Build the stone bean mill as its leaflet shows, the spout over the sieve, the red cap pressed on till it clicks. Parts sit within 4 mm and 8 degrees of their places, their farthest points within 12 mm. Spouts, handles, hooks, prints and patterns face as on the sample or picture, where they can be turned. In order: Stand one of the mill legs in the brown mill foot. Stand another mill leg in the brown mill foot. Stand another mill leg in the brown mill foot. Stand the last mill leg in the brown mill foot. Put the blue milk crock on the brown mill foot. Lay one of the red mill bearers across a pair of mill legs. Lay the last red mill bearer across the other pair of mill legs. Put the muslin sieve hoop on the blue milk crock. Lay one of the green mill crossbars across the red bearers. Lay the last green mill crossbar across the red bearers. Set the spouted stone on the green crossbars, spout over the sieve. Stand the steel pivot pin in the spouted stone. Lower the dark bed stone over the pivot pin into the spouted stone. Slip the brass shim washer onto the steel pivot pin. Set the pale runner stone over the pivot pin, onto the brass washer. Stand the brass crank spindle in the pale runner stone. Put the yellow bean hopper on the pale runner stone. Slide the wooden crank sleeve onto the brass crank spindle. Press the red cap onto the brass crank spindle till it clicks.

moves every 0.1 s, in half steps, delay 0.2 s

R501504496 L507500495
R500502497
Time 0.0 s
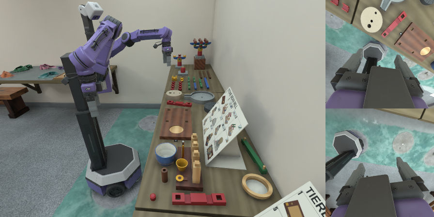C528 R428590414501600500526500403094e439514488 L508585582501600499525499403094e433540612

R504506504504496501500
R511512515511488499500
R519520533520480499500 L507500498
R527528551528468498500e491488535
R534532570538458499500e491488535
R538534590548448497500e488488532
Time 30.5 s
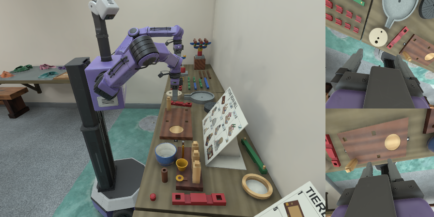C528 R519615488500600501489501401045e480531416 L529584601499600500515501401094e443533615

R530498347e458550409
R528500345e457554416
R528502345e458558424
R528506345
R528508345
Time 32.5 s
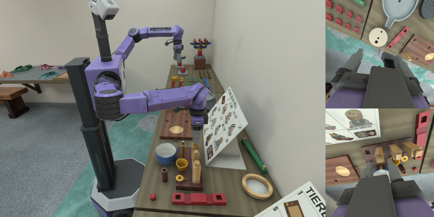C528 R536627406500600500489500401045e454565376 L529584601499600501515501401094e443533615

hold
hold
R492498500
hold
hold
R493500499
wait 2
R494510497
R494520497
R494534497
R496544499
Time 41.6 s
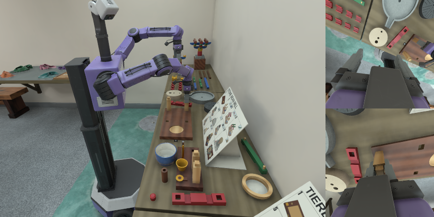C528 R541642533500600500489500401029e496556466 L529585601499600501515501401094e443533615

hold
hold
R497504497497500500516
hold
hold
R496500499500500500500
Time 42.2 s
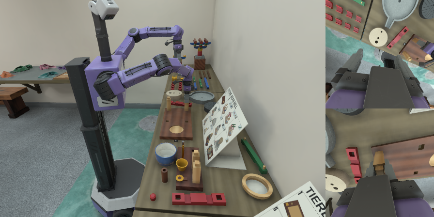C528 R541642533500600500489500401034e496556466 L529584601499600501515501401094e443533615

R496498499
R496488499
R496476499
R496454499
R496436496
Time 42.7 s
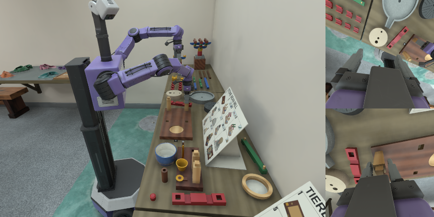C528 R541642533500600500489500401045e496556466 L529584601499600501515501401094e443533615

R496420480e497474479
R495414458e499464459
R494420420e502456426
R492430389e499452402
R491444363e495454383
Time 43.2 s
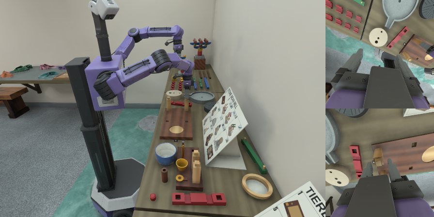C528 R541631531500600500489500401045e495550463 L529584602499600500515501401094e443533615

R489456350e489462375
R489466345e483472372
R488472342e477482375
R488478342e470490377
R488480342e466498381
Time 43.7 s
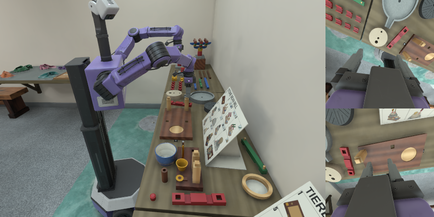C528 R540619507500600500489500401045e492538440 L529584601499600501515501401094e443533615

R490484341e462508383
R490486341e458514388
R488490339e453522391
R488492339e450528397
R488496339e446536401
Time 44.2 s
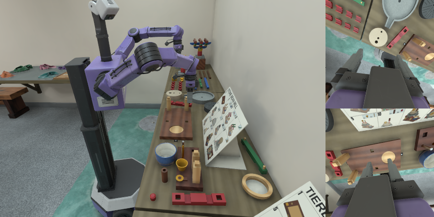C528 R539615478500600501490501401045e484536415 L529584601499600500515501401094e443533615

R488496339e445542408
R488500339e444548415
R490502338e443552422
R490504338e445558429
R487508338
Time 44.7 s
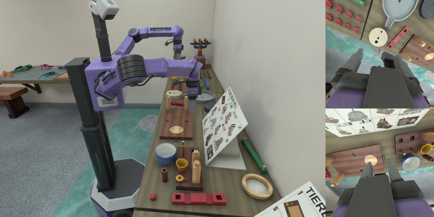C528 R537613448500600501490501401045e471543393 L529584601499600500515501401094e443533615

R487510338
R487516338
R485522339
R484530344
R485544361
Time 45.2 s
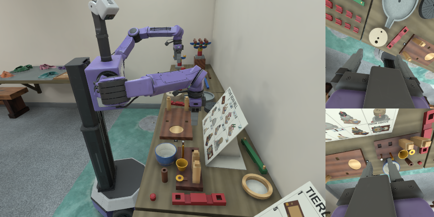C528 R536614418500600501490501401045e458556379 L529584601499600501515501401094e443533615

R484554383
R486558420
R487552451
R490538478
R491524492
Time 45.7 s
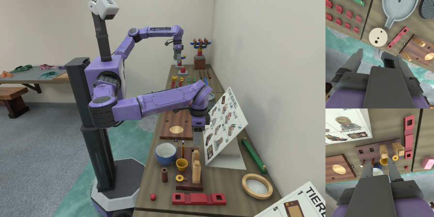C528 R534622394500600501490501401045e450571374 L529584601499600501515501401094e443533615

R491512498
R491506498
hold
hold
hold
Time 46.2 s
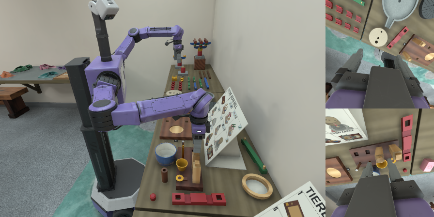C528 R534627391500600500489500401045e449573373 L529584601499600501515501401094e443533615

hold
hold
hold
R490498502
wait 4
R490508502
R490518502
R490534502
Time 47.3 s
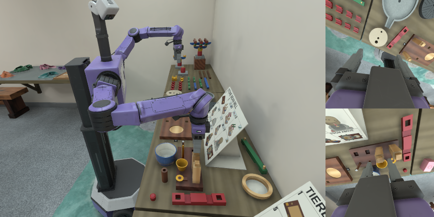C528 R534627391500600500489500401045e449573373 L529584601499600501515501401094e443533615

R492544500501500499500
R492552500
R492554500
R490548499
R490540499
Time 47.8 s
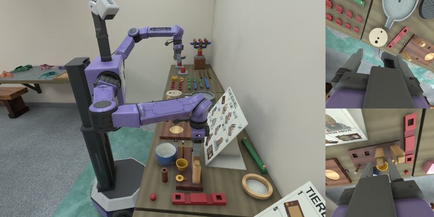C528 R534633391500600500489500401045e449574373 L529584601499600501515501401094e443533615

R490528499
R492520500
hold
hold
hold
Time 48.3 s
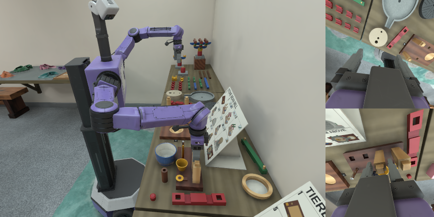C528 R534641391500600500490500401045e449574373 L529584601499600501515501401094e443533615

R490498499500500500460
R490498499500500500460
R490498499500500500460
R493498499500500500490
R493496499500500500490
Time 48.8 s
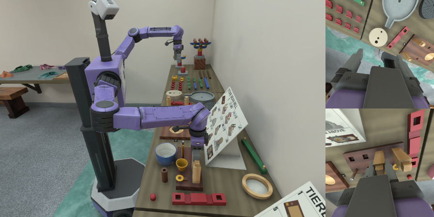C528 R534641391500600500490500401029e449574373 L529584601499600501515501401094e443533615

R492488500500500500490
R492478500
R492462503
R492448509
R495436533e526458510
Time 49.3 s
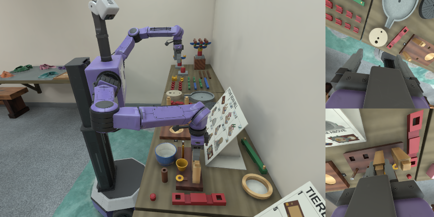C528 R534640391500600500490500401029e449574373 L529584601499600501515501401094e443533615

R499432561
R501436595
R502446620
R499456636
R494464642
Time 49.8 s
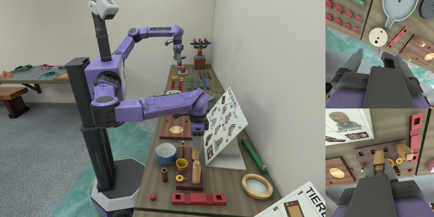C528 R535628400500600500490500401029e451570374 L529584601499600501515501401094e443533615

R488472645e570414557
R483478648e569422561
R477482649e570432565
R471486649
R466490646
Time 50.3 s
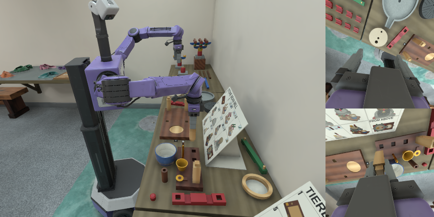C528 R535622427500600500489500401029e461554381 L529585601499600501515501401094e443533615

R459494645
R451496644e561450582
R444500641e559456585
R438502638e554462586
R432506635e552462592
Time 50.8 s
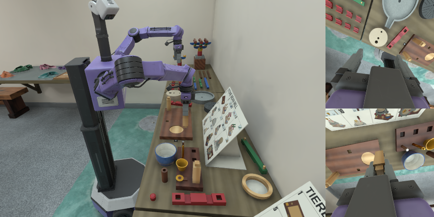C528 R528620455500600499490499401029e471542393 L529584601499600501515501401094e443533615

R428510634e549466595
R424516630e548470599
R419526626e545478602
R420534616e544486604
R429546597e542498594
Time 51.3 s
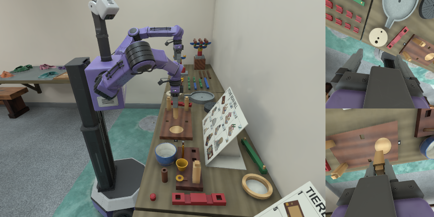C528 R516622480500600499490499401029e478534409 L529584601499600501515501401094e443533615

R440554576
R460554548
R476548527
R489534512
R496522504
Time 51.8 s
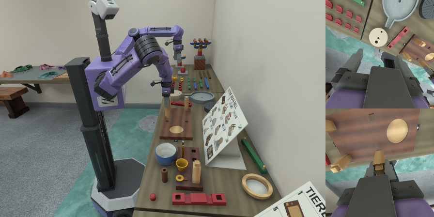C528 R505631496500600500490500401029e485531425 L529585601499600501515501401094e443533615

R499512501
hold
hold
hold
hold
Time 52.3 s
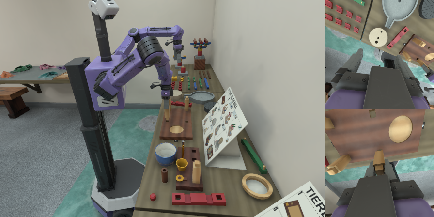C528 R504634497500600500490500401029e486532428 L529585601499600501515501401094e443533615

hold
hold
R499502499
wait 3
R497508500
R496516499
R496524499
R496528499500502500500e520526507
R497530500e520528507
R497530500e520528507
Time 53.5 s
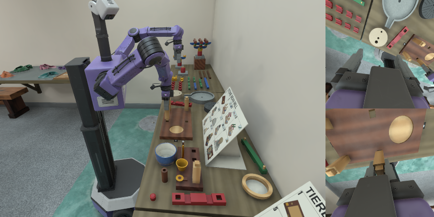C528 R504636497500600500490500401029e487533429 L529584601499600501515501401094e443533615

R499532499e520526510
R499534499e519526512
R500538497e521526513
R501538496
R500536494
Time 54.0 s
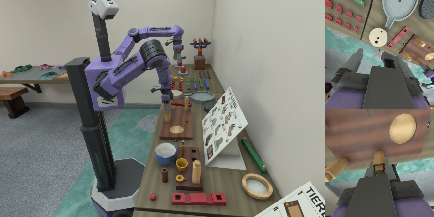C528 R504641497500600501489501401029e489536430 L529584601499600501515501401094e443533615

R501538496
hold
R501534496
R500518497
R499502499
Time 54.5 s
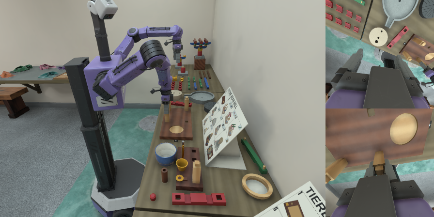C528 R504643497501600500489501401030e490536431 L528584601500600501515501401094e443533615

R497498500
hold
hold
hold
hold
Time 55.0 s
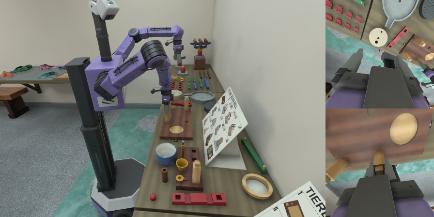C528 R504643497500600501489501401029e489536430 L529585601499600501515501401094e443533615

hold
R499500499500500500516
hold
hold
R497502500
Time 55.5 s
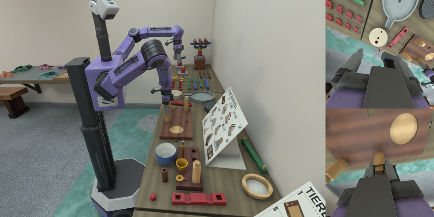C528 R504643497500600501489501401045e489536431 L529584601499600501515501401094e443533615

R497500500
R497492500
R497478500
R497458500e493496483
R497438497e486490477
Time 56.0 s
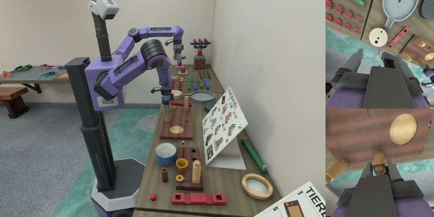C528 R504642497500600501489501401045e489535431 L529585601499600501515501401094e443533615

R501422484e477486460
R505416464e469484445
R513420431e460490419
R521428401e453502396
R526442375e447516385
